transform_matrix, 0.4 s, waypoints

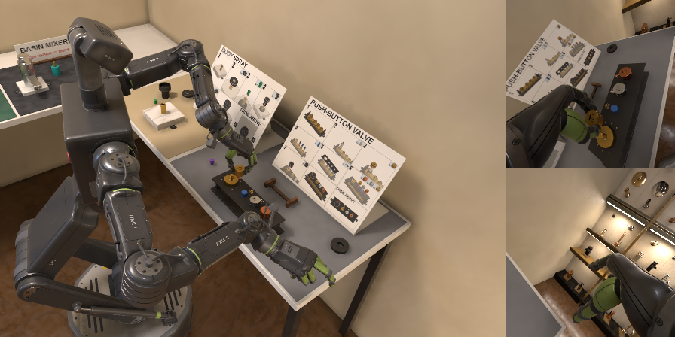R 464 -545 127, 37 -29 -88, 59 -66 47, 95, tips 15 -9 124, 24 99 126, 6 103 126, -10 40 66, -21 40 59. L 419 -108 143, 0 2 -100, -92 39 0, 26, tips 15 -25 124, 24 -65 125, 6 -66 125, -10 -43 56, -22 -41 51. Base. Camera 37 -1032 1037, 32 68 -66, 93 -36 8
right matrix: 0.720 0.585 0.373 0.464 0.690 -0.664 -0.289 -0.545 0.078 0.466 -0.881 0.127; gripper: 0.095; thumb: 0.015 -0.009 0.124; index: 0.024 0.099 0.126; middle: 0.006 0.103 0.126; ring: -0.010 0.040 0.066; little: -0.021 0.040 0.059
left matrix: -0.387 -0.922 0.003 0.419 -0.922 0.387 0.015 -0.108 -0.015 0.003 -1.000 0.143; gripper: 0.026; thumb: 0.015 -0.025 0.124; index: 0.024 -0.065 0.125; middle: 0.006 -0.066 0.125; ring: -0.010 -0.043 0.056; little: -0.022 -0.041 0.051
base: 0.000 0.000 0.000

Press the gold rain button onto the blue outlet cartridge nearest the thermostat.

right matrix: 0.719 0.585 0.375 0.464 0.690 -0.663 -0.290 -0.545 0.079 0.467 -0.881 0.127; gripper: 0.096; index: 0.024 0.103 0.126; middle: 0.006 0.104 0.126; ring: -0.010 0.039 0.066
left matrix: -0.581 -0.814 0.008 0.425 -0.814 0.581 0.000 -0.152 -0.005 -0.007 -1.000 0.107; gripper: 0.011; thumb: 0.017 -0.045 0.118; index: 0.022 -0.055 0.122; middle: 0.006 -0.057 0.121; ring: -0.010 -0.042 0.056; little: -0.021 -0.041 0.051
